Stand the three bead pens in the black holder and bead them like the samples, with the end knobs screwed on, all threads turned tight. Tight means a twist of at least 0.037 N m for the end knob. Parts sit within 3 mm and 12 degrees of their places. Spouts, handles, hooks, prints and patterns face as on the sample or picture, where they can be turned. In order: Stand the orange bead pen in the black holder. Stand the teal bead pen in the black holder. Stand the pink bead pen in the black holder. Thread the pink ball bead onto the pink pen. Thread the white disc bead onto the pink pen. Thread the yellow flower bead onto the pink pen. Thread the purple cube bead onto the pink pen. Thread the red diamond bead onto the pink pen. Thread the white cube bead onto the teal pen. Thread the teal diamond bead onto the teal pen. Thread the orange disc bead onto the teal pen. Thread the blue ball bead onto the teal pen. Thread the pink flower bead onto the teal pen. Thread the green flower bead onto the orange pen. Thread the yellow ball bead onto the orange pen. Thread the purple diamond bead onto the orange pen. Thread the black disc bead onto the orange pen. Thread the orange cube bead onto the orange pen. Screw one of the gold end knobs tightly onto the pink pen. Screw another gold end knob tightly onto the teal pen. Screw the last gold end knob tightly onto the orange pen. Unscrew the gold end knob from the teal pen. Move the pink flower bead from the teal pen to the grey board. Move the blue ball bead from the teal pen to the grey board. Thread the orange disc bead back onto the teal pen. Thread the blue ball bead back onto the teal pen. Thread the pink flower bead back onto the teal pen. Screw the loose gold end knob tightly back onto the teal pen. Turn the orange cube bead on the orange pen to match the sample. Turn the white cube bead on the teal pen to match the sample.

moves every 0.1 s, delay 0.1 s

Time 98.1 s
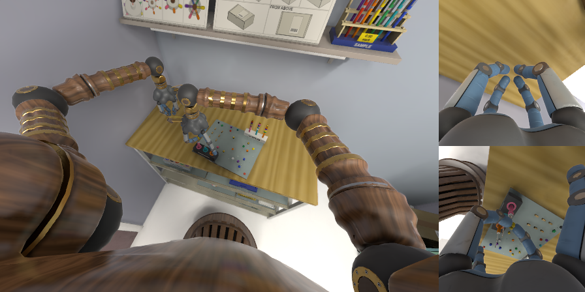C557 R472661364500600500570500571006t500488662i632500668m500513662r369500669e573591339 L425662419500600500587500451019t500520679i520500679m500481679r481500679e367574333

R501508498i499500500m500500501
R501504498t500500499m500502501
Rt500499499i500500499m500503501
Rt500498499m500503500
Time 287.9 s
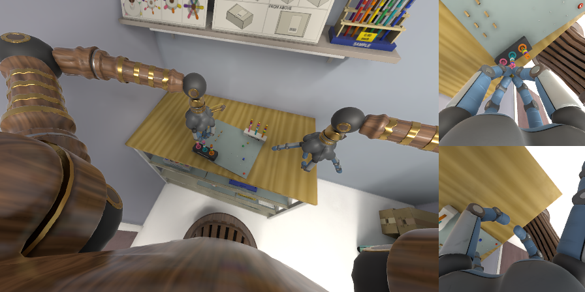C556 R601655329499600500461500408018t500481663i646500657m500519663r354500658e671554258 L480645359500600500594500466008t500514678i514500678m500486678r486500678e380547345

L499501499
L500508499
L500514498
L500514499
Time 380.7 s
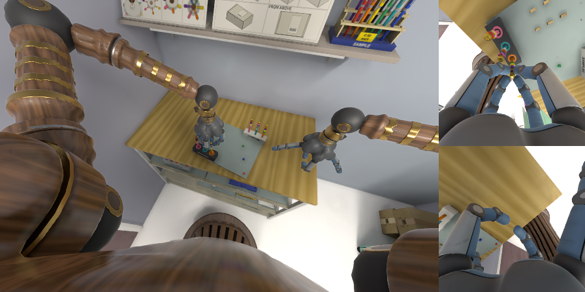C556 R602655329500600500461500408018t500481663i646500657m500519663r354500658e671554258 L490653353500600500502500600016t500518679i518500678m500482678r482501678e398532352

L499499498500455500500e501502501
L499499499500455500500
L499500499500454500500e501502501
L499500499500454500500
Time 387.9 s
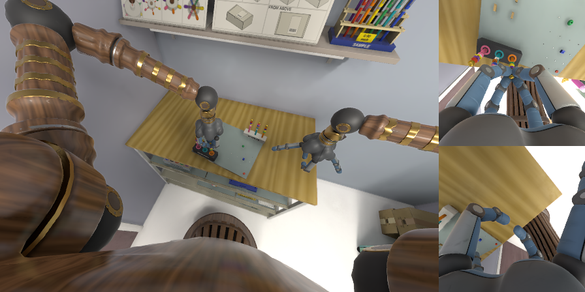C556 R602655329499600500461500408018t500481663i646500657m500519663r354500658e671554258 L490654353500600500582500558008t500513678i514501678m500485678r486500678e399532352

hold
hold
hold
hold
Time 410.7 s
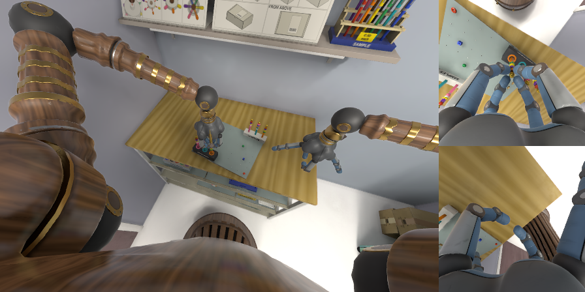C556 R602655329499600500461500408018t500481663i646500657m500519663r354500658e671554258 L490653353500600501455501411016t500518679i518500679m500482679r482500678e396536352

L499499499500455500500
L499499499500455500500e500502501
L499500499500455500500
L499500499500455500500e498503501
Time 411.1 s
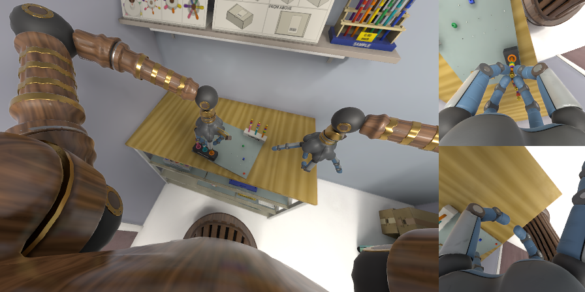C556 R602655329500600500461500408018t500481663i646500657m500519663r354500658e671554258 L490653353500600500523500403016t500518679i518500679m500482679r482500678e396536352

L499499499500454499500
L499499499500454500500e499504501
L499500499500457500500
L499500499500465500500e500503501
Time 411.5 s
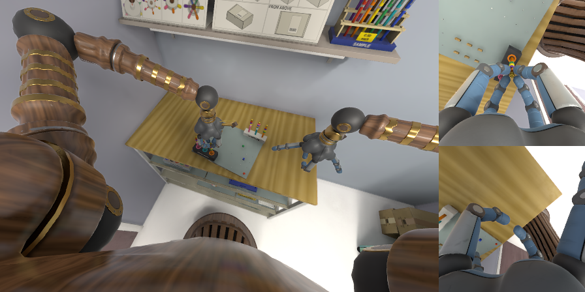C556 R602655329500600500461500408018t500481663i646500657m500519663r354500658e671554258 L490653353500600500580500440016t500518679i518500679m500482679r482500678e396538352

L499499499500475500500t500497500i497500500m500503500r502500501
L499499499500485500500t500495500i495500500m500506500r504500501
L499500499500496499500t500495500i495500500
L499499499501517499500t500499499i498500499m500502499r502500499e502500500
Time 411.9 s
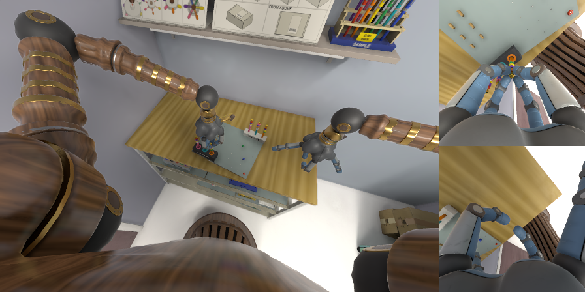C556 R602655329499600500460500408018t500481663i646500657m500519663r354500658e671554258 L490653353500600500592500462010t500514679i515500679m500485680r484500680e395539352

L499499499501536500500t500497497i495500496m500506496r506500496
L499500499500544500500t500494496i491500494m500510494r509500494e504498501
L499500499500546500500m500509495r508500496
L499499499500546500500i493500497e502497500
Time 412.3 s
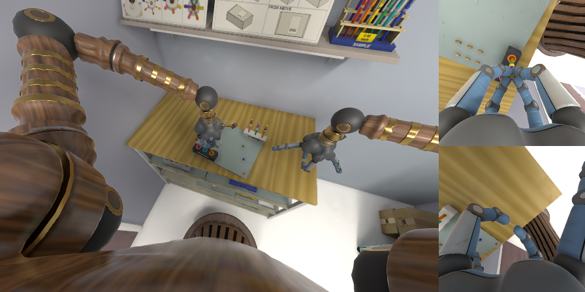C556 R602655329499600500460500408018t500481663i646500657m500519663r354500658e671554258 L490654353500600500552500415007t500514678i514500678m500487678r486500678e396537352

L499499499500545500500
L499500499500545500500e503498501
L499500499500546500500i493500496
L499499499500546500500e504499501
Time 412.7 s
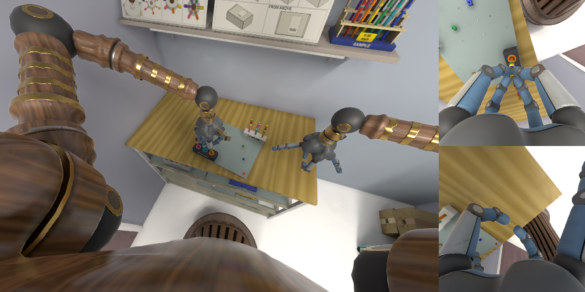C556 R602655329500600500460500408018t500481663i646500657m500519663r354500658e671554258 L490654353500600500484500401007t500514678i513500678m500487678r486500678e396536352

L499499499500545500500
L499500500501545500500e503499501
L499500500501545500500
L499499499500545500500e502497500
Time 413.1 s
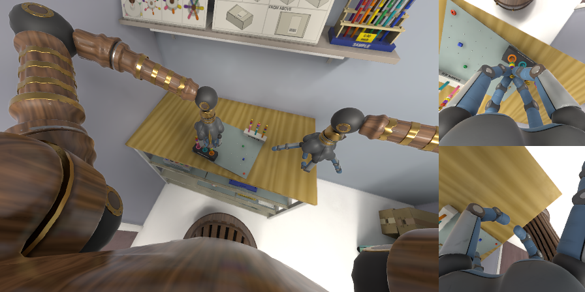C556 R602655329499600500460500408018t500481663i646500657m500519663r354500658e671554258 L490654353501600501424501435007t500514678i513500678m500487678r486500678e397535352

L499499499500546500500
L499499499500546500500e503500501
L499499499500545500500i493501496m502508495
L499500499501545500500e503499501
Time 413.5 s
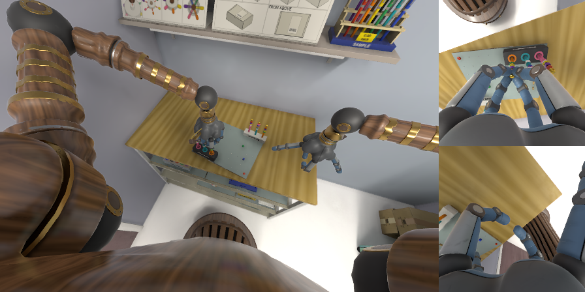C556 R602655329500600500460500408018t500481663i646500657m500519663r354500658e671554258 L490654353501600500400501500007t500514678i513500678m500487678r486500678e397534352

L499500499501545500500
L499499499500546500500e502499500
L499499499500546500500
L499500499500545500500e503499501
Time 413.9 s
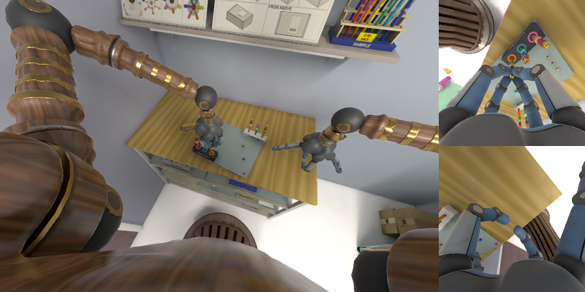C556 R602655329500600500461500408018t500481663i646500657m500519663r354500658e671554258 L490653353501600500424501565007t500514678i514501678m501487678r486500678e397533352

L499500499500545500500
L499499499500545500500e503499501
L499499499501545500500
L499500499501546500500e502500501
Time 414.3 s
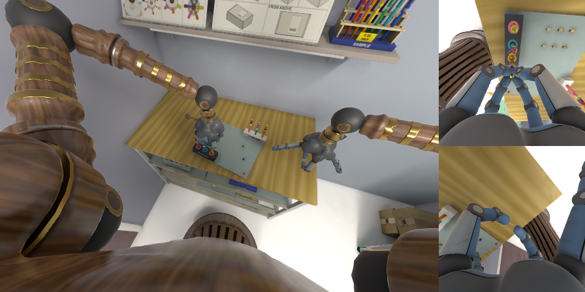C556 R602655329499600500461500408018t500481663i646500657m500519663r354500658e671554258 L490653353500600500484500599007t500514678i514501678m501487678r486500678e398532352

L498500499500546500500
L499499499500545500500e502499501
L499499499500545500500
L499499499500545500500t500494497m500507497r506500497e502500501
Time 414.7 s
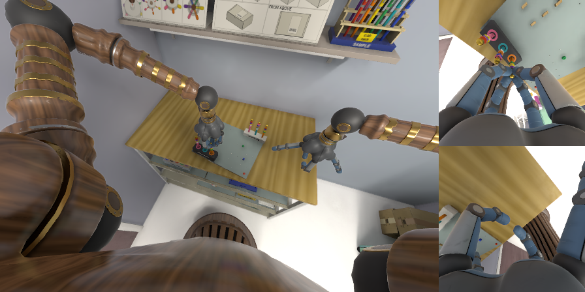C556 R602655329500600500460500408018t500481663i646500657m500519663r354500658e671554258 L490654353500600500552500585007t500514678i514501678m501487678r486500678e399532352

L499500499500542500500
L499500499501526500500
hold
L499499499500501500500t500495497i494501497m501507496r505500497
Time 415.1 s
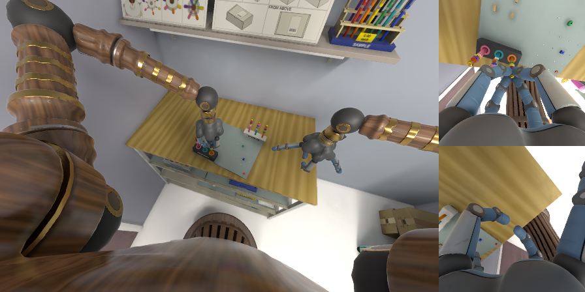C556 R602655329499600500460500408018t500481663i646500657m500519663r354500658e671554258 L490654353500600500582500558007t500514678i514500678m500486679r486500678e399532352

Lt500496498i495501498m501505497r503500498
hold
hold
hold
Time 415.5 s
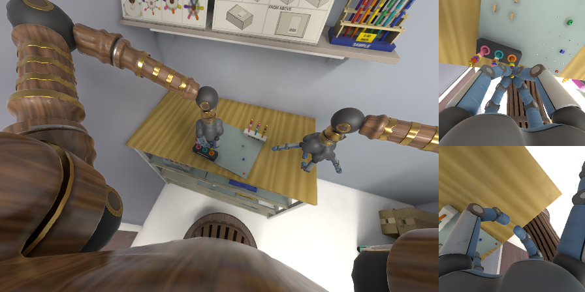C556 R602655329499600500461500408018t500481663i646500657m500519663r354500658e671554258 L490654353500600500582500557008t500514678i514501679m500486679r486500678e399532352

hold
hold
hold
hold
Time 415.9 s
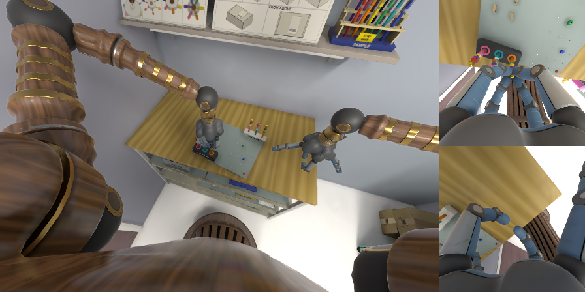C556 R602655329500600500461500408018t500481663i646500657m500519663r354500658e671554258 L490654353500600500582500557008t500514678i514501679m500486679r486500678e399532352

hold
hold
hold
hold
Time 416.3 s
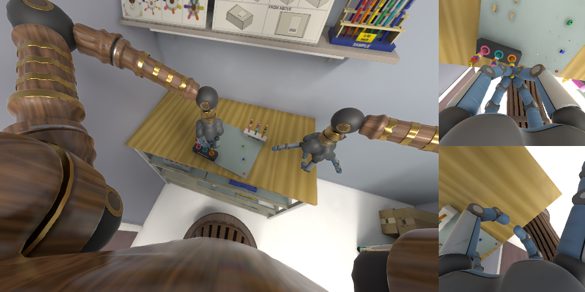C556 R602655329499600500461500408018t500481663i646500657m500519663r354500658e671554258 L490654353500600500582500557008t500514678i514501679m500486679r486500678e399532352

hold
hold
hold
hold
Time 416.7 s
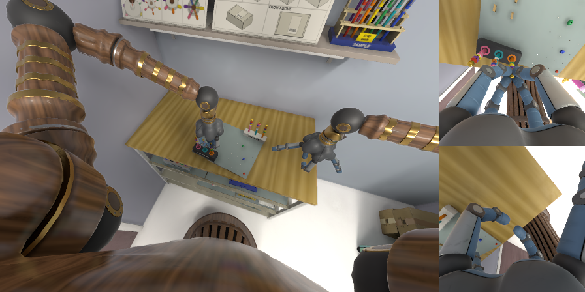C556 R602655329499600500460500408018t500481663i646500657m500519663r354500658e671554258 L490654353500600500582500557008t500514678i514501679m500486679r486500678e399532352

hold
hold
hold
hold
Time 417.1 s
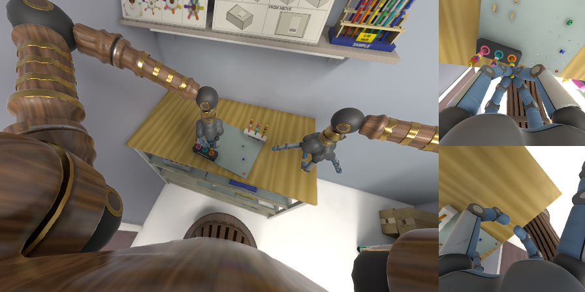C556 R602655329499600500461500408018t500481663i646500657m500519663r354500658e671554258 L490654353500600500582500557008t500514678i514501679m500486679r486500678e399532352

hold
Lm500505498r502501499
Lt500498499i498500499m500502499r501500500
Lt500501500i501500500m500499500r499500500
